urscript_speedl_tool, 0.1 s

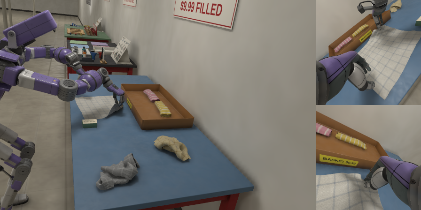R -176 629 1503, 10 99 3, 97 -9 -21, 0, tips 14 37 125, 19 50 125, 4 51 126, -12 47 122. L -454 613 1678, -8 99 -9, -100 -8 -1, 35, tips 15 -22 124, 21 -71 126, 4 -71 125, -13 -72 122. Base. Camera 694, 5 37 93, 99 -12 0

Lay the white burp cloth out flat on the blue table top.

speedl(in_tool([0.016, -0.060, -0.024, -0.13, 0.00, 0.01]), a=5) # right
rq_move(254) # right
set_thumb([0.000, 0.000, 0.000]) # right
set_index([0.000, 0.000, 0.000]) # right
set_middle([0.000, 0.000, 0.000]) # right
set_ring([0.000, 0.000, 0.000]) # right
speedl(in_tool([0.000, 0.000, 0.000, 0.00, 0.00, 0.00]), a=5) # left
rq_move(162) # left
set_thumb([0.000, 0.000, 0.000]) # left
set_index([0.000, 0.000, 0.000]) # left
set_middle([0.000, 0.000, 0.000]) # left
set_ring([0.000, 0.000, 0.000]) # left
set_base([0.000, 0.000, 0.00])
